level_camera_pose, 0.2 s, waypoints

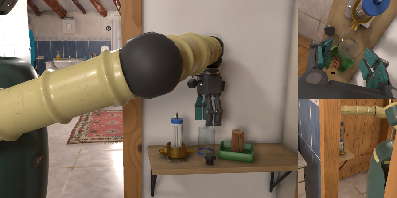R 198 242 953, 0 100 -1, -23 1 97, 74. Camera 1194, 0 18 98, 100 0 0
R550561488500600499477501597074

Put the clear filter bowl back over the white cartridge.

R550565489500600499477501597074
